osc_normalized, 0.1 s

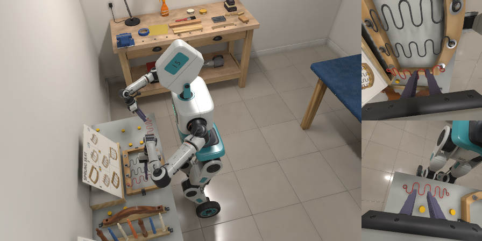R 346 -289 70, -40 18 -90, -3 98 21, 35. L 373 226 79, 18 40 -90, -98 -2 -21, 28. Base. Camera 282 1168 1568, -10 -67 -74, -98 20 -6

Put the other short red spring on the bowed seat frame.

[-0.024, 0.010, -0.049, -0.008, -0.011, 0.000, 0.45, 0.004, 0.006, -0.006, -0.011, 0.009, 0.000, 0.75, 0.000, 0.000, 0.000]
